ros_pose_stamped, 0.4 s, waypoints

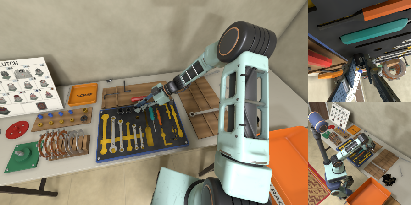R 388 372 52, -38 72 -58, -89 -46 0, 22. Base. Camera -9 157 679, 58 18 -80, 30 -96 0
pose: {position: {x: 0.3880, y: 0.3721, z: 0.0523}, orientation: {x: -0.760, y: 0.461, z: 0.393, w: 0.237}}
gripper: {position: 0.0222}
base: {forward: 0.0000, left: 0.0000, turn_left: 0.000}

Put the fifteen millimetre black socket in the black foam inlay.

pose: {position: {x: 0.3880, y: 0.3721, z: 0.0493}, orientation: {x: -0.760, y: 0.461, z: 0.392, w: 0.235}}
gripper: {position: 0.0372}
base: {forward: 0.0001, left: 0.0000, turn_left: 0.000}
